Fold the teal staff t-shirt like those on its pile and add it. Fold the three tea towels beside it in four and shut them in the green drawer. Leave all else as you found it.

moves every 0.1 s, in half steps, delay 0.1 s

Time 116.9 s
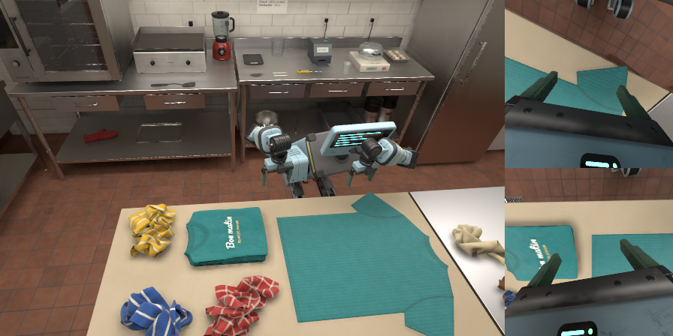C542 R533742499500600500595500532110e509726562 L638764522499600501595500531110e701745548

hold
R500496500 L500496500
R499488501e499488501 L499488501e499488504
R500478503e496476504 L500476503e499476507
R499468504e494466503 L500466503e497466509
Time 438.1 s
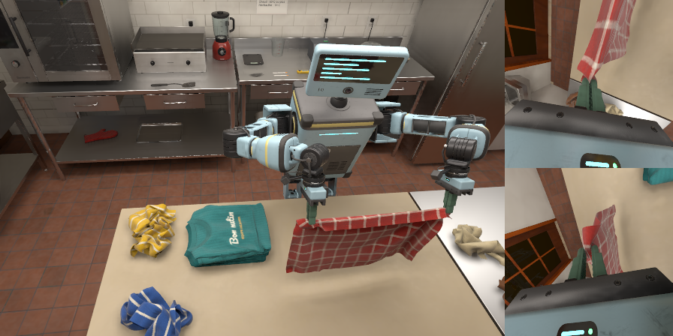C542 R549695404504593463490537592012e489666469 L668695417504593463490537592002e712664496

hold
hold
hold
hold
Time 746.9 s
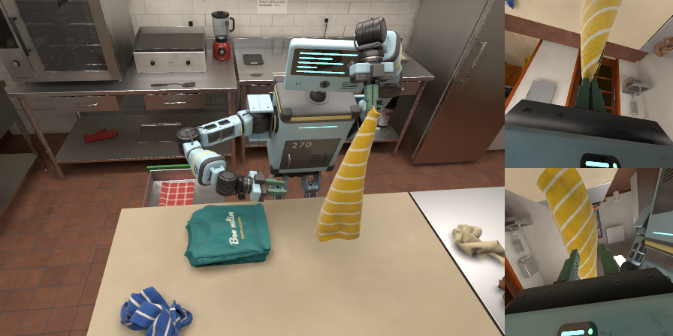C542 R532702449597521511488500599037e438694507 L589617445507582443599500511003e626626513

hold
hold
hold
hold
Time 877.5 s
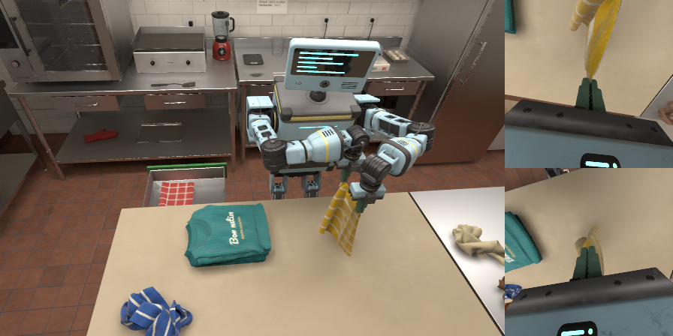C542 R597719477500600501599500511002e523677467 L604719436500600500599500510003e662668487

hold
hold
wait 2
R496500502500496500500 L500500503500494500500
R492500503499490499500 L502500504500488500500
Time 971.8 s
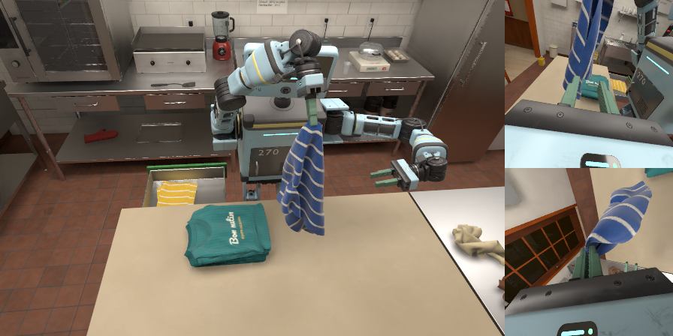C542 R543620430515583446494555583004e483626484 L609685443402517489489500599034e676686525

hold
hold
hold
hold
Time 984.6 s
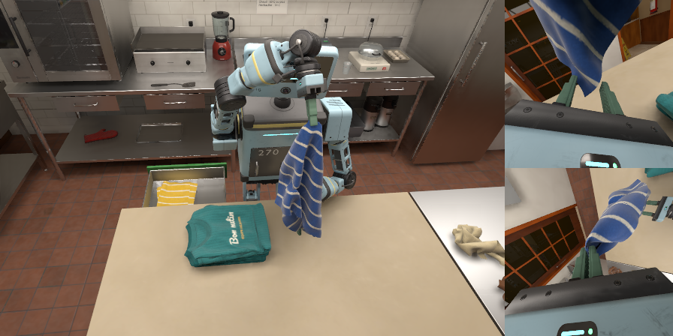C542 R543620430515583446494555583004e483626484 L558751435484504401420558515043e624770536

hold
hold
hold
L500500500500500500487
hold
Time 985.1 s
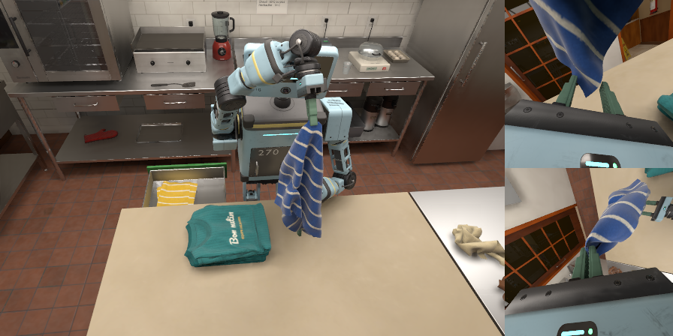C542 R543620430515583446494555583004e483626484 L558751434484504401420558515043e624770535

hold
hold
L500500500500500500488
hold
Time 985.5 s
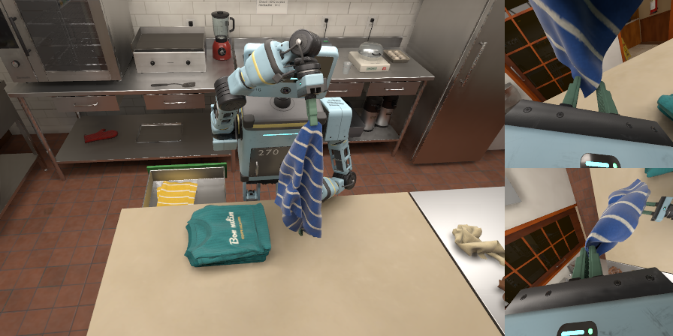C542 R543620430515583446494555583004e483626484 L558751434484504401420558515023e624770535

hold
hold
L500500500500500500491
L500500500500500500491
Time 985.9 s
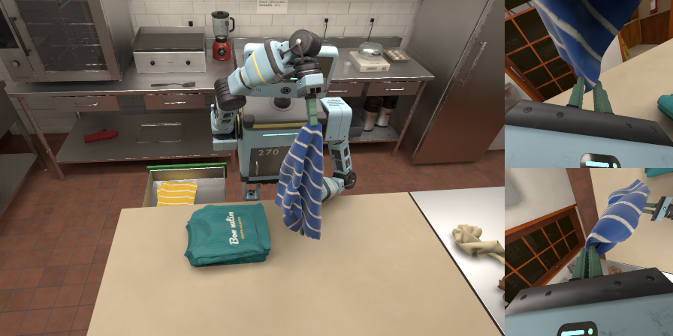C542 R543620430515583446494555583004e483626484 L558751434484504401420558515011e624770535

L500500500500500500495
hold
hold
hold
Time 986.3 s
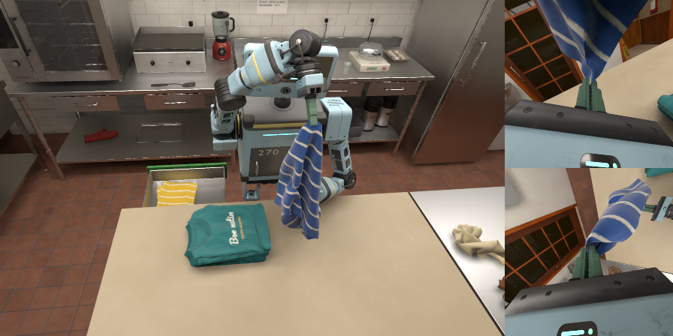C542 R543620430515583446494555583004e483626484 L558751434484504401420558515002e624770535

hold
hold
hold
hold
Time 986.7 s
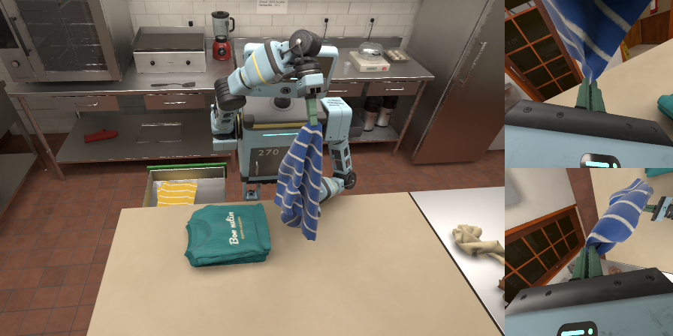C542 R543620430515583446494555583004e483626484 L558751434484504401420558515002e624770535

hold
hold
hold
hold
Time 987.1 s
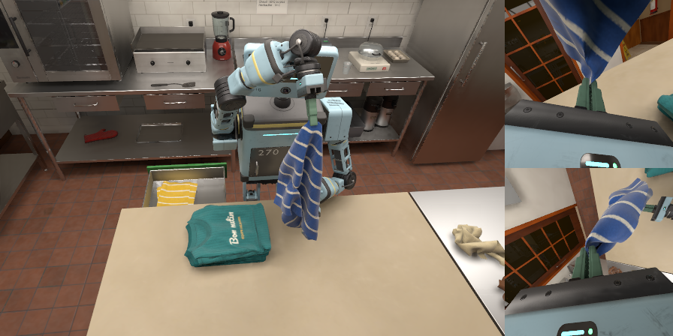C542 R543620430515583446494555583004e483626484 L558751434484504401420558515002e624770535

hold
hold
hold
hold
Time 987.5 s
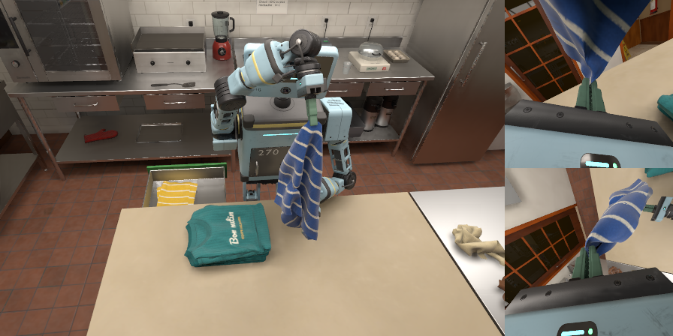C542 R543620430515583446494555583004e483626484 L558751434484504401420558515002e624770535

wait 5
B500503500
B500509500
B499515500
L504500501 B499520500
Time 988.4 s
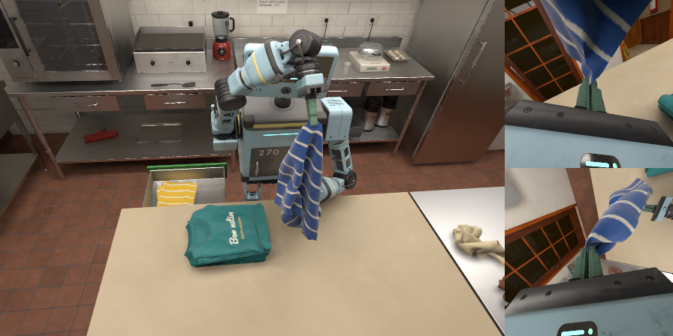C542 R543620430516583446494555583004e485626484 L559751434484504401420558515002e625770535

B500524500
B500528500
B499531500
B499534500
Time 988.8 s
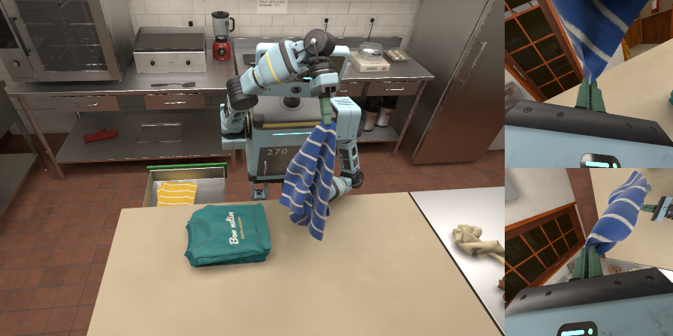C542 R554620432516583446494555583004e495626486 L569751436484504401420558515002e636770536

B499535500
B499535500
B499534500
B499532500
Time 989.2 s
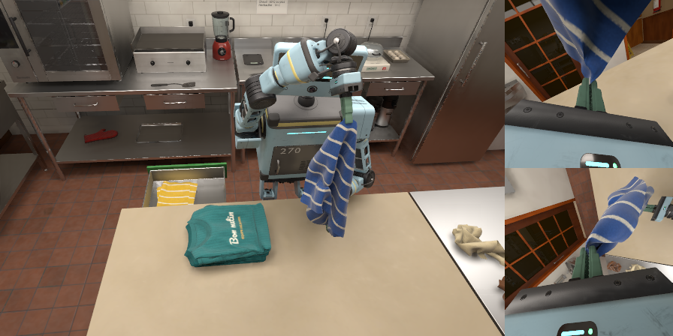C542 R570620434515583446494555583004e510626488 L585751438484504401420558515002e651770539

B500530500
B500527500
B499523500
B499518500
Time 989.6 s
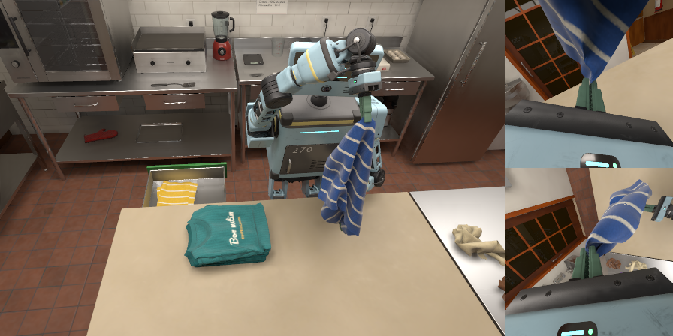C542 R584620436515583446494555583004e524626490 L598751440484504401420558515002e664770540

B500513500
B500507500
hold
hold
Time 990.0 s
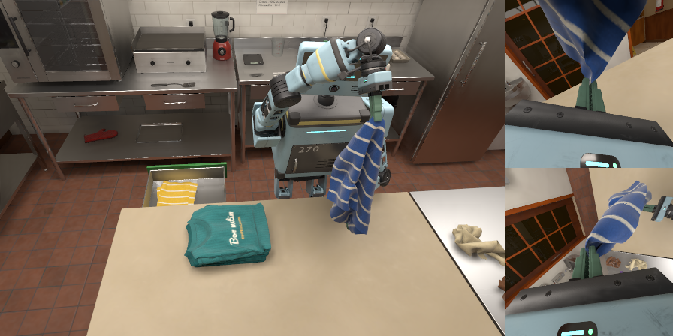C542 R590620437515583446494555583004e530626491 L605751441484504401420557515002e670770541

hold
L500500500
hold
hold
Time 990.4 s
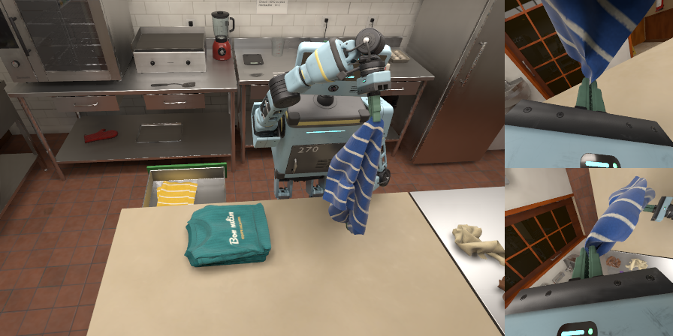C542 R589620437516583446494555583004e529626491 L604751441484504401420558515002e670770541

hold
hold
hold
hold
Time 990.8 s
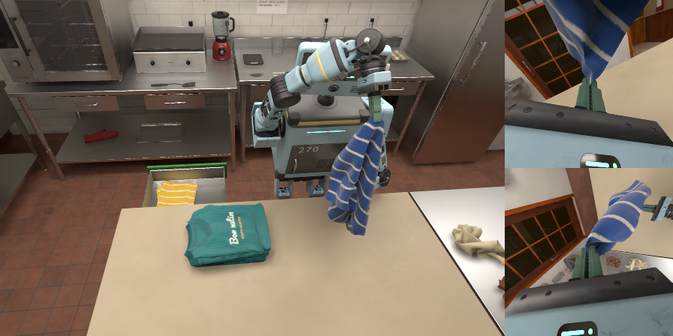C542 R589620437515583446494555583004e530626491 L604751441484504401420558515002e670770541

hold
Le515492484
Le536478462
L500500500e544470451
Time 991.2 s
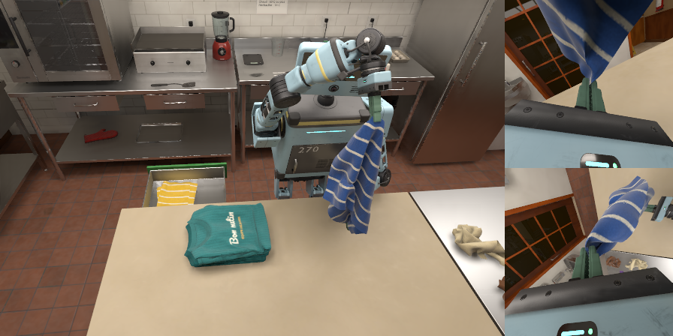C542 R589620437515583446494555583004e530626491 L604751441484504401420557515002e672770540

Le542466447
Le537464447
Le534462447
Le531460447
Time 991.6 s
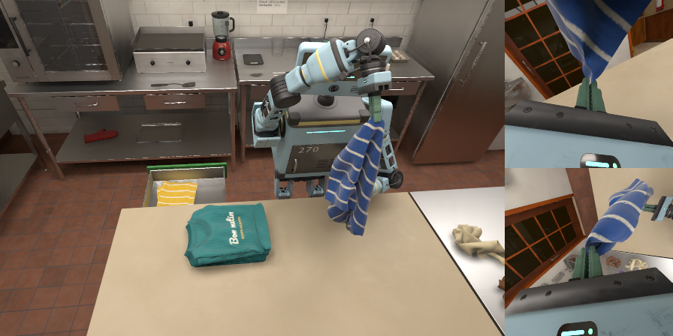C542 R589620437515583446494555583004e530626491 L604751441485503401420558515002e680763529

Le526458447
L499500499e521456449
Le518454449
Le516454449
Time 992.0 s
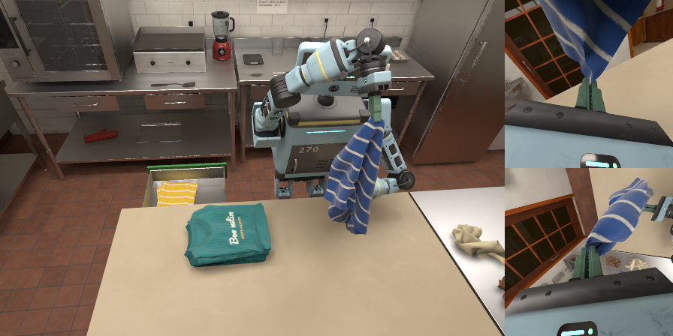C542 R589620437515583446494555583004e530626491 L604751441485503401420558514002e686753517

Le511454450
L499500501e507452452
Le503450453
Le500450453
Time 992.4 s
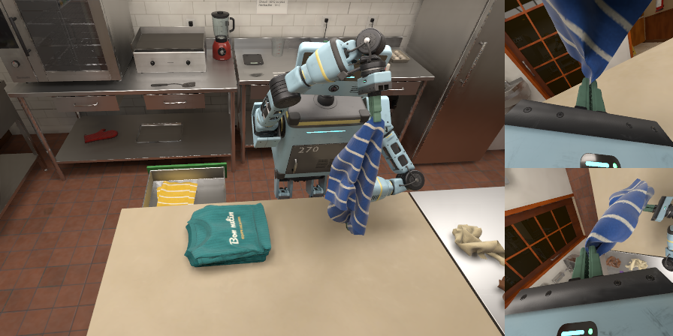C542 R589620437515583446494555583004e530626491 L604751441485503401420558514002e689743506

Le496448452
Le493448452
L499500499e489446454
Le485446458
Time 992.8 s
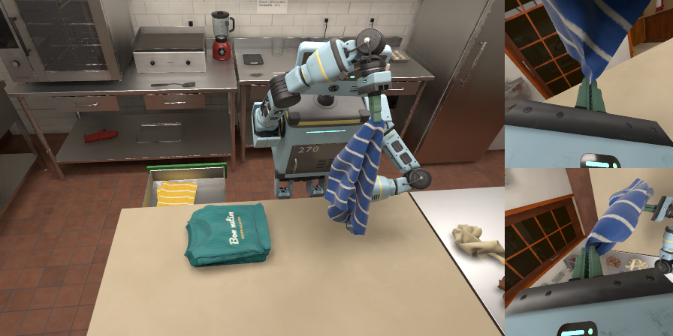C542 R589620437515583446494555583004e530626491 L604751441485503401420558514002e688731496

L500500500e482444458
Le476444458
L501500499503504500500e487448471
R499498501 L510494496506508503500e513458493
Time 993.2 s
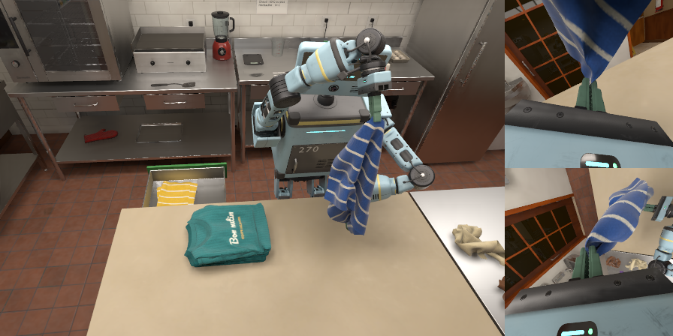C542 R589620437515583446494555583004e530626491 L604752441485503401420558514002e683719486

R496502502 L518492495509514505500
R493504502503500500500 L527486495510522507500
R489504503 L530478495513528507500e570434536
R486508503503498500500 L531478496514528508500e566426541
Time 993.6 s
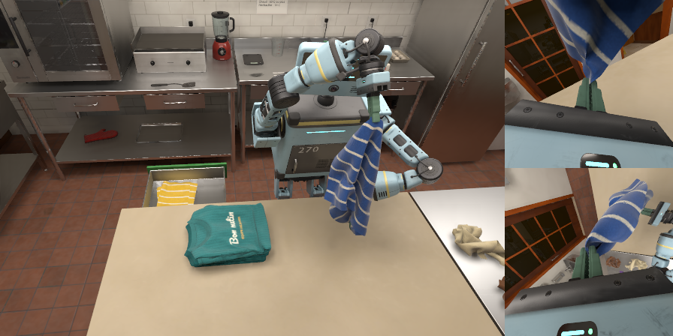C542 R588620437516583447494555583004e528626490 L608749439474508404420554526002e691710488

R482512505503498500500 L531478496514528508500e564434552
R480512506 L530474501514528508500e562446562
R480514506503500500500 L531474505514528508500e560456568
R480516506504500498500 L531474508514528508500e554466571
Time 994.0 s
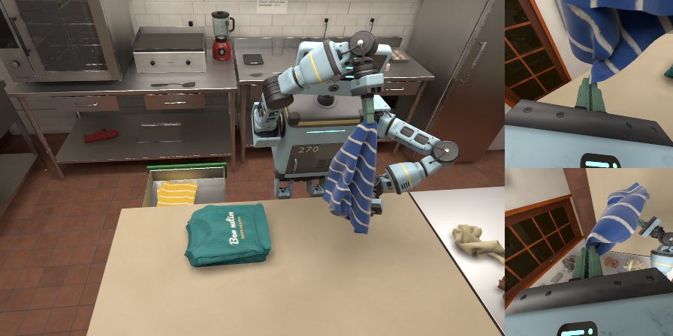C542 R585623438516584448494554584004e522626489 L615744439454516413424545548002e705695499

R478514506504500498500 L533470509513528507500e549472574
R476516505506500500500 L531470513516526504500
R473520508506498500500 L533472518520524499500
R469526509507498498500 L534470519522520494500
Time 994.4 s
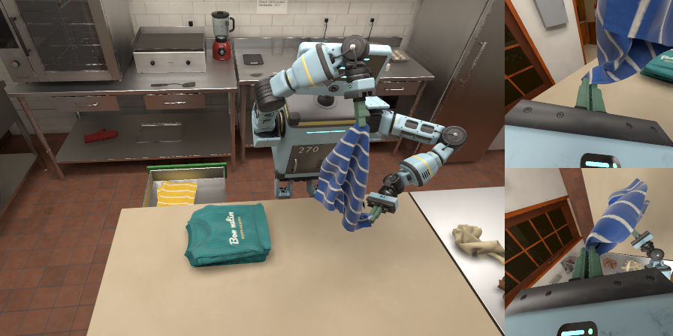C542 R580626439517585450494551586004e515628486 L622738441436522426434534567002e716689515

R463530509510498498500 L536468520524518489500
R458536510513498498500 L537464522524520489500
R454540511513498498500 L540460524524520489500
R455542512510498498500e439524492 L540460524524518489500e508474541
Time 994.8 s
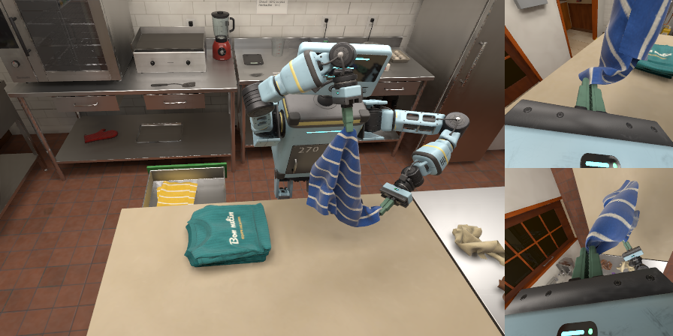C542 R572633441519588456494546589004e505632483 L631730445428537441447525581002e721680528

R454544514510498498500e440526493 L539460523524518489500e509494534
R454546514513498498500e443530493 L539460523524518489500e508504524
R455548512513500498500e443532496 L536460523524518489500e505506513
R456548514510500498500e445530500 L535458522524518489500e502504504
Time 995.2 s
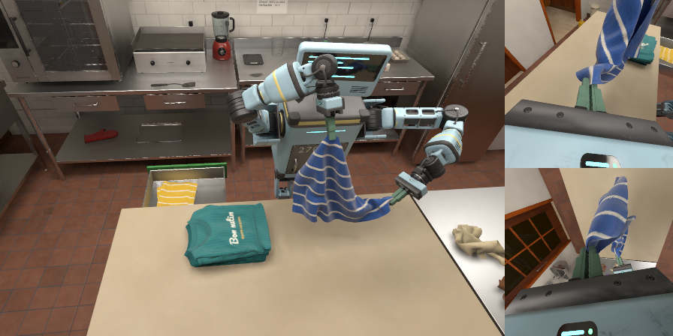C542 R562643444521591464493538592004e491638481 L639721451425552459460513591002e722677536

R458550518511498497500 L533458523522518488500e500500500
R461552518514496497500 L532458525518516484500e499492499
R462550519517496497500 L529456525511512480500
R464552521518498495500 L528456526507510479500
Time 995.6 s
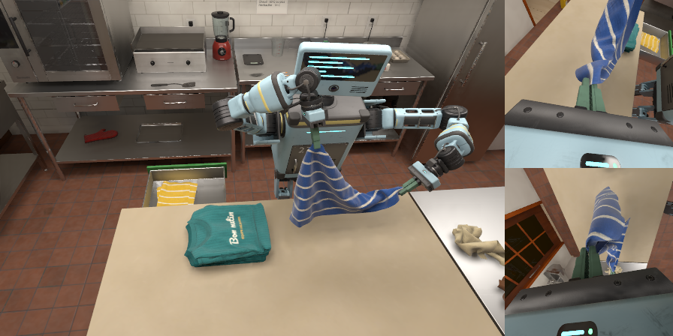C542 R553655448523593472493531595004e479646481 L647711456426564478472501596002e723677537

R465554522520498494500 L526458530505510477500
R468554522518496495500 L522458532505510477500
R468556522518496495500 L521458533505508477500
R469556521517498494500e455540512 L519458535505508477500
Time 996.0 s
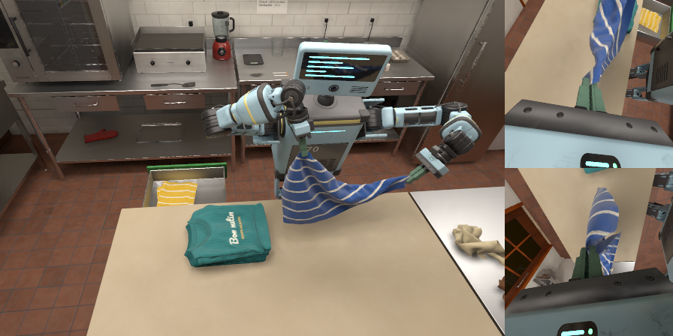C542 R545666453528595485492518598004e469655482 L653701462437576486480501598002e722673538

R471556522517498494500e457538519 L518458536505508477500e494484494
R472556523518496495500 L515458536505508477500e497494492
R475552520515496495500 L514464532505508480500e494486492
R482540516511498497500 L509472525504506487500e494486494
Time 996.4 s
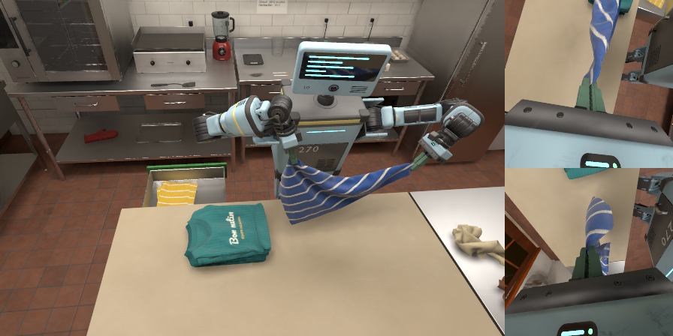C542 R539679458532595498490506599004e460664485 L657692470450586492485501599002e721669538

R489524512507498498500 L505478518503504491500e497492497
hold
R500502500
hold
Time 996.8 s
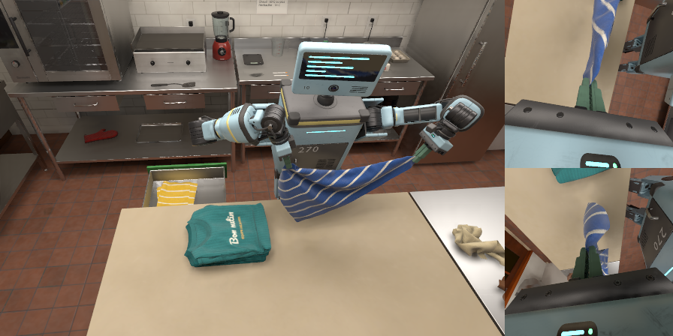C542 R536685461534594504489500599004e456669487 L658688474457590495489500599002e720668537

hold
hold
hold
hold
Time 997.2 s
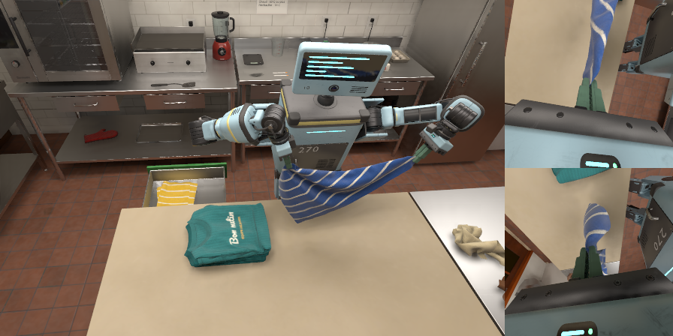C542 R536685461534594503489500599004e456669487 L658688474456590495489500599002e720668537

hold
hold
hold
hold
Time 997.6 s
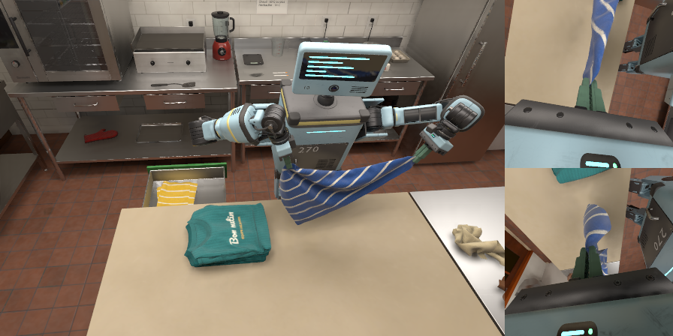C542 R536685461534594503489500599004e456669487 L658688474456590495489500599002e720668537

hold
hold
hold
hold
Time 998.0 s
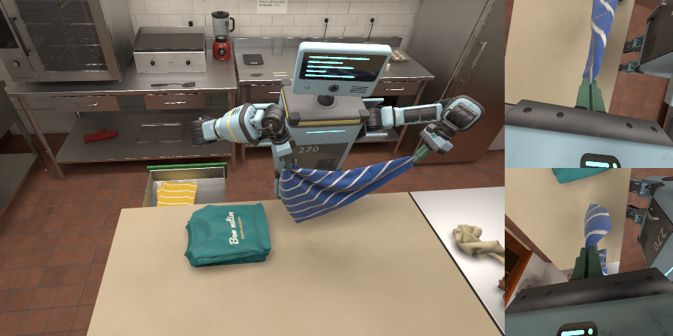C542 R536685461534594503489500599004e456669487 L658688474456590495489500599002e720668537

hold
hold
hold
hold
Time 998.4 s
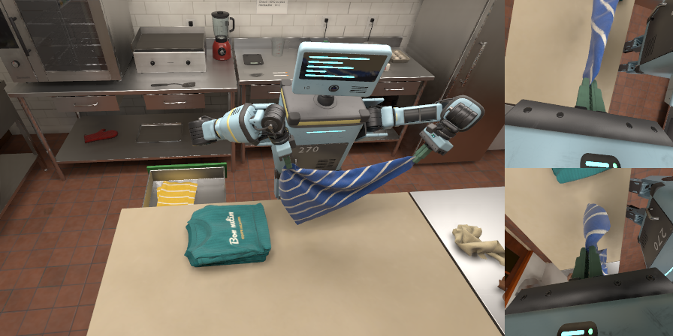C542 R536685461534594503489500599004e456669487 L658688474456590495489500599002e720668537

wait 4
R499500501 L501500501
R496500513 L505500513500502500500
R495502526 L511502527
R493508540501502499500 L515506542
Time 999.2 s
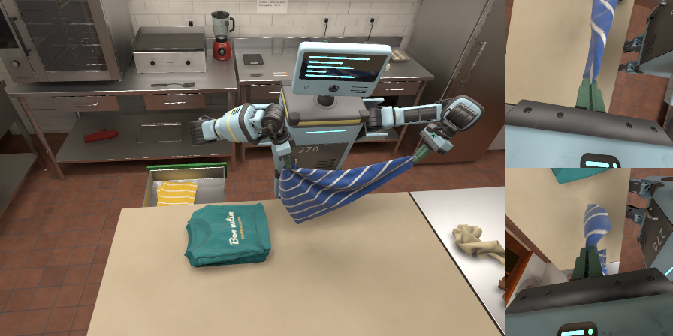C542 R536685462534594504489500599004e456669488 L659688475456590495489500599002e721668538

R491516550 L518512550
R491528550 L513524551
R493540543 L504536542
R495550526 L499548524
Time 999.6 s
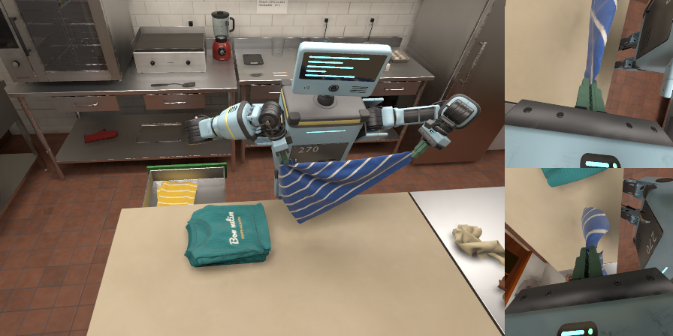C542 R534689472534594503490500599004e451671493 L662691485456590495489500599002e724675546

R499556507 L499556507
R501556487e492518506 L501556487
R502552472e499514499 L504552473
R503550465e501516493 L505550466
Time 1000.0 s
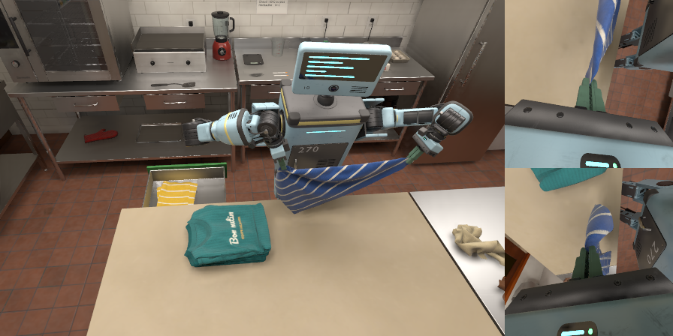C542 R534701474534594504490500599004e448676495 L662702487456590495489500599002e725682550

R505552463 L505550463
R503554467 L503552467
R502554472 L503554470
R504554473 L503554470
